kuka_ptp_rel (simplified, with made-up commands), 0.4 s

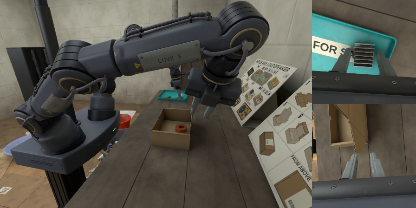R joints 6 56 27 27 -13 110 -76, 604 -177 1045, -20 47 -86, 97 -1 -22, 26. L joints -3 32 -43 90 13 44 -32, 490 449 884, 20 3 -98, 15 -99 0, 53. Torso joints 460. Base. Camera 582 -580 1219, -23 90 -36, 97 24 -3

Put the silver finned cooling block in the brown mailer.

L: PTP_REL {A1 0.31, A2 0.27, A3 0.18, A4 -0.01, A5 0.19, A6 -0.19, A7 -0.21}
L: GRIP(30.7)
